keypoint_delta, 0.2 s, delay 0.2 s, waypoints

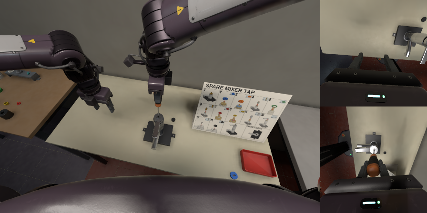R -7 375 309, 0 100 0, 10 0 99, 29. L -246 463 312, 0 100 0, 98 0 -21, 62. Base. Head 0 55. Camera 735, 0 82 57, 100 0 0

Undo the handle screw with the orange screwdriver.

R501502501520500533480500463 L499501500501499501501500501 B500500500
